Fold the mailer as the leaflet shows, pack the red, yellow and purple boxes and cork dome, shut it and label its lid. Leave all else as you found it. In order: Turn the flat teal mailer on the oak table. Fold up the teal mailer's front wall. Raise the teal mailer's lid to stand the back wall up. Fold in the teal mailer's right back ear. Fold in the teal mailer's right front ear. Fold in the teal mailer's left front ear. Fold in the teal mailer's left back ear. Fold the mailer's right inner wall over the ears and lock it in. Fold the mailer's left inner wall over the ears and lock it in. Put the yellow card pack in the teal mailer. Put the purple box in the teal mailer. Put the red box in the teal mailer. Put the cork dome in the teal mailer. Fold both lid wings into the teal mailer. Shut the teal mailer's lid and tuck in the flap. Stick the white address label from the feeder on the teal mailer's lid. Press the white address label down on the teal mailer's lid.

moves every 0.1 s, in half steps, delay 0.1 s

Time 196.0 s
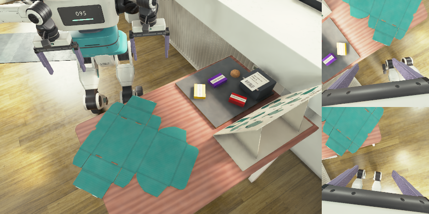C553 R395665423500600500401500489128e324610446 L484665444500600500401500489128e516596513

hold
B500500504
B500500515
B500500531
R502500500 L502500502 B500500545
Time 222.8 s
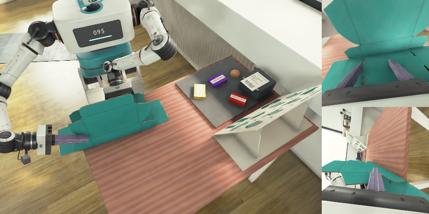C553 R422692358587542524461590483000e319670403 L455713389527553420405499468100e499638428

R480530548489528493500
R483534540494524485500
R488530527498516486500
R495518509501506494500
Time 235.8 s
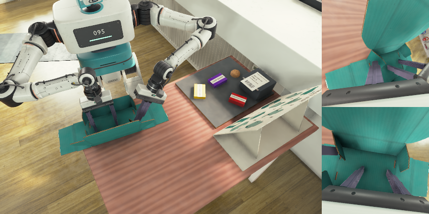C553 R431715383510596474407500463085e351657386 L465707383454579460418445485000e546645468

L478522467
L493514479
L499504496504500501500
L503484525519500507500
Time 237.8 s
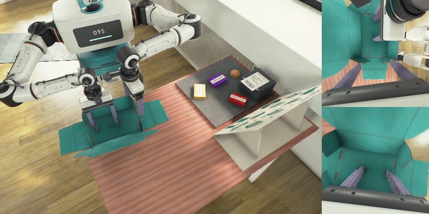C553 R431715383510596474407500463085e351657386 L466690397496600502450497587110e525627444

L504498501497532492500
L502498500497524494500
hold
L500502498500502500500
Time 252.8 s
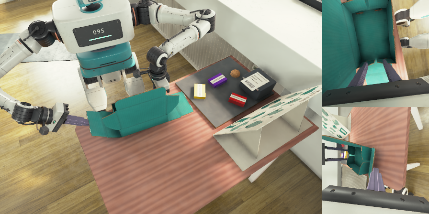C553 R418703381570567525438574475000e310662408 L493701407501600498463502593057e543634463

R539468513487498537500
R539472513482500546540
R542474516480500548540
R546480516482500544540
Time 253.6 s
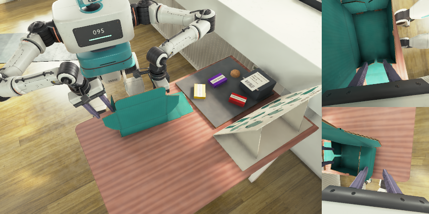C553 R436693388520598505409520463055e350647385 L493701407501600498463502593057e543634463

R537528513491500521500
R527534510494500515500
R516524504499500508500
hold
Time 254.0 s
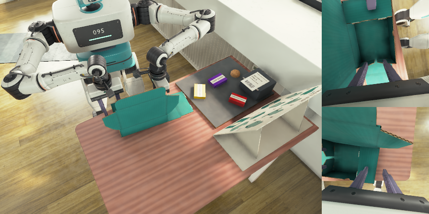C553 R443698391501600497407500463055e369644384 L493701407501600498463502593057e543634463

hold
hold
hold
R510524501500500500489
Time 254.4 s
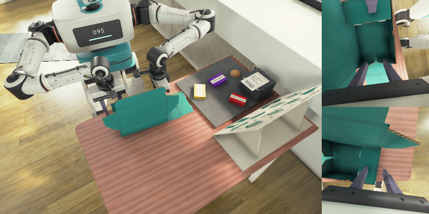C553 R444699391501600497407500463056e370644384 L493701407501600498463502593057e543634463

R514542502500500500478
R514548502
R504546499e500514500
R500546498
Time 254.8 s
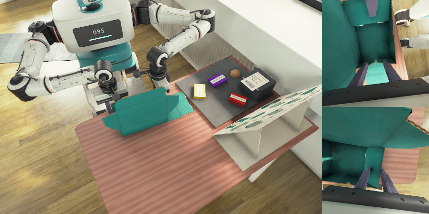C553 R446704392501600497407500463035e371647385 L493701407501600498463502593057e543634463

R500544498
R499534496
R493526495500500500494
R483514492
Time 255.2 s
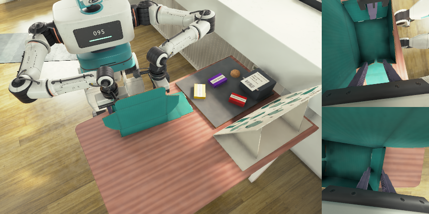C553 R445712392501600497407500463034e371650385 L493701407501600498463502593057e543635463

R475506489502500502489
R472502486
R470500486499500504490
R479498489499500504485
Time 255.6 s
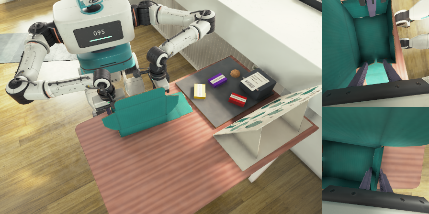C553 R442713391502600498407501463024e366651384 L493701407500600498463502593057e543635463

R493500495
R506502501499500504497 L507530507
R514504504 L505522507
R516504504
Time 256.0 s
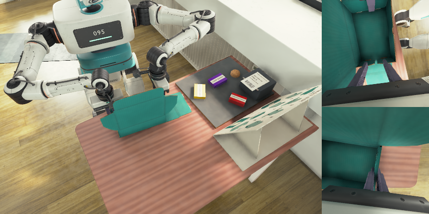C553 R441713390500600497407499463009e366651384 L493701407500600498463502593058e543635463

hold
hold
R502510500
R498520498
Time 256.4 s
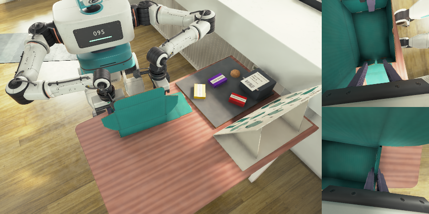C553 R442713390500600497407499463009e367651384 L493701407501600499463501593059e543635463

R496528498
R496534498
R496536498
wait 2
R496540498
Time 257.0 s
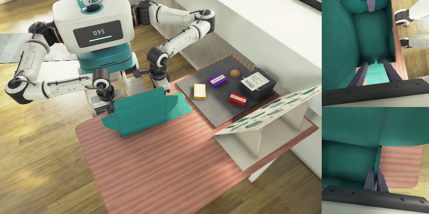C553 R442713390501600497407500463009e366651384 L493701407501600499463501593059e543635463

R496544498
R496546498
hold
hold
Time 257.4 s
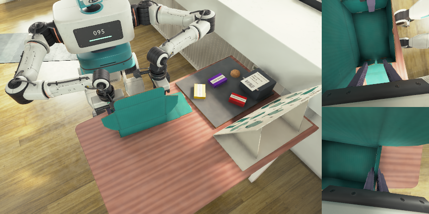C553 R442713390501600497407500463009e366652384 L493701407501600499463501593058e543635463

R498524498 L499496504e502492502
R502506498502498502500 L503474504504496502460e501480506
R502502498502498500500 L523464495504478513460
R500502498 L542470487507458525460
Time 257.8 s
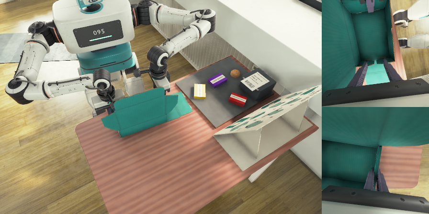C553 R442713390500600497407499462009e367651384 L493698408500600500462500592060e543633464

R496502481502502500500 L553488483508448531460
R491502461502504500500 L555502481508444531460
R485502442502506498500 L555506481508444531475
R485502431500508498500 L555504479508446533500
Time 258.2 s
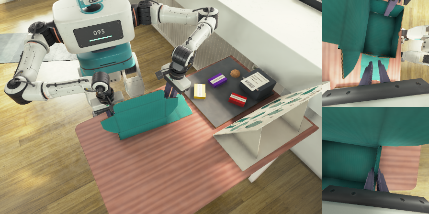C553 R441713386501600497407500463009e365651384 L504695404478598502433483573020e548636472

R483502425500510498500 L555504477508446533500
R485502426502508498500 L557506477510444532500e509512525
R488502440500506498500 L555508477510444532500
R491504459500506498500 L553514477510446532500
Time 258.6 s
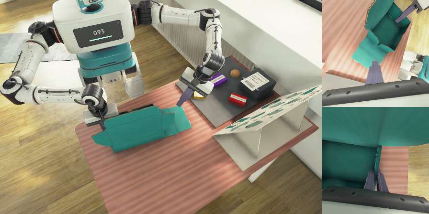C553 R438713370502600498405502469009e362651384 L516695400455589495417460538000e550640478

R495504477503504492500 L547534478513450536500
R497502494504500488500 L539552479515454538500
R498502500504500488500 L525570479517458541500
R500502502503500492500 L507572479517462539500
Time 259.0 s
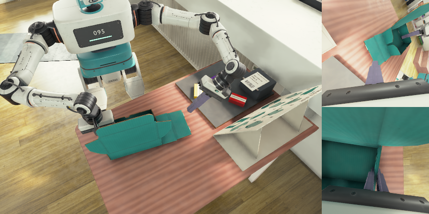C553 R436713364507600499405507471009e358652384 L526702395436575483424435501000e551647479

R500502502502500496500 L473552478511476524500
R500502502502500500500 L444522479
R500502502499500506500 L448494483e502490502
R502502500498500512500 L467476490
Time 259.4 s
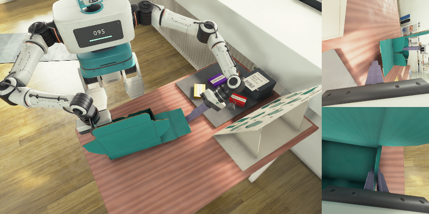C553 R436713364511599500405510471009e356653385 L522713390427564476439423482000e549655477

R502506500498500514500 L473458492500500500500
R502510500496500512500 L467448490502500498500
R502510500499500508500 L465452487504500486500
R500510500501500504500 L465460489508500471520
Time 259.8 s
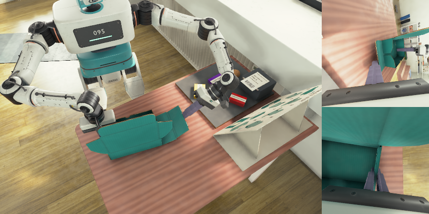C553 R436713364502600497404501471009e362651384 L515705388428565476438424481000e550651477

R500510502 L463470489513502459500
L461474489516502452540
L457480486516500452540e473434446
L454482484514500453540
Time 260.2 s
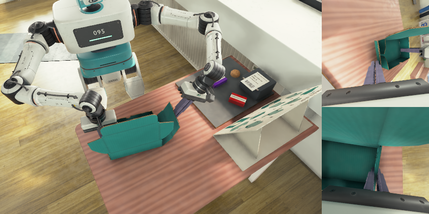C553 R436713364500600497404499471009e363651384 L507697386449584483419446476015e548641472

L448486483514500455520
L446492483514500457500
L450504483511500463500
L454516484510500471500
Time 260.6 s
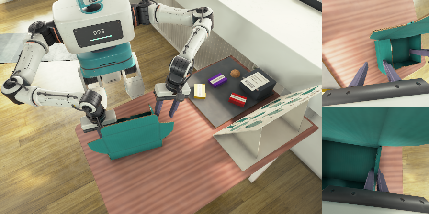C553 R436713364501600497404499471009e363651384 L496693382481598492406479472056e538628457

L463526487507500479500
L473530492506502485500
L486522496503500492500
L494512497
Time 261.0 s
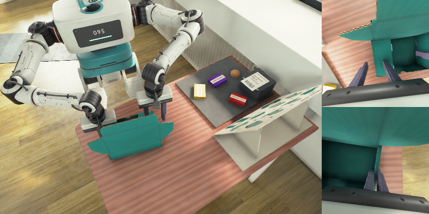C553 R436713364501600497404500471009e363651384 L488698380500600497404499472056e527625446

L500506500500500502500
hold
L498506498500500502488
L492522497
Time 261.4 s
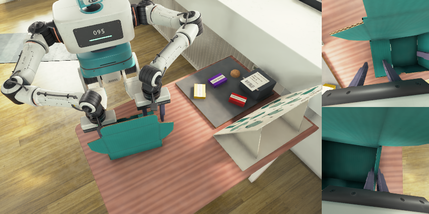C553 R436713364501600497404500471009e363651384 L488699380501600497404500471056e526625445

L489538494500498500477
L489544494e491512489
L495544495
L504544499
